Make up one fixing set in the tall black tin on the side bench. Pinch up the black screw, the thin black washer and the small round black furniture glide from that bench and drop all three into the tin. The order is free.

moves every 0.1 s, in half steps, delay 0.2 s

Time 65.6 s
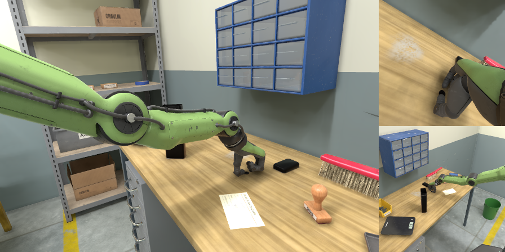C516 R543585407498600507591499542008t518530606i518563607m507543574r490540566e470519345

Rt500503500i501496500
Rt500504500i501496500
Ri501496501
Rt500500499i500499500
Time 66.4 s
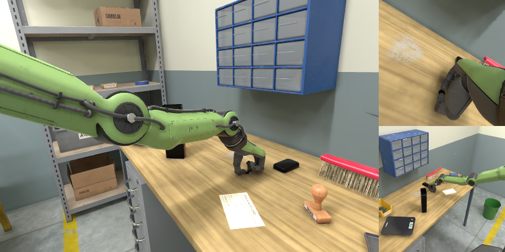C516 R543585407498600507591499542003t518533606i519558608m507544573r490540565e470519345

Rm500500497r500500497
Rm500500497
Rm500500497r500500497
hold
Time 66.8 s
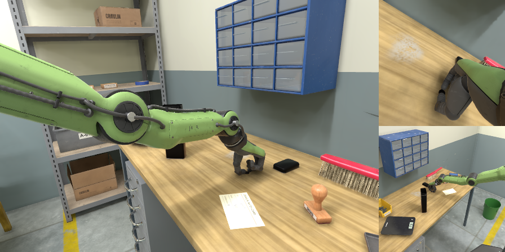C516 R543585407498600507591499542002t518533606i518558608m507544569r490540561e470519345

R499502498m500500497r500501498
R501496497
R501482497500502500500
R498466501500502500500m500501499r500501499
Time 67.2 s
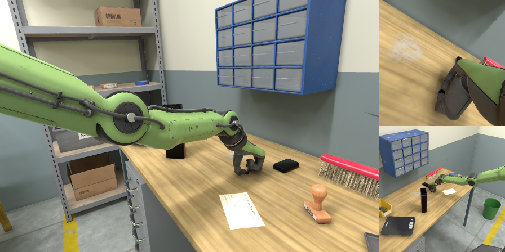C516 R543585407497600506591500542002t518533606i518558608m507544565r490541558e470519345

R488450511498498501500
R479436524496494502500
R463428539496486500500
R452424547495480498500
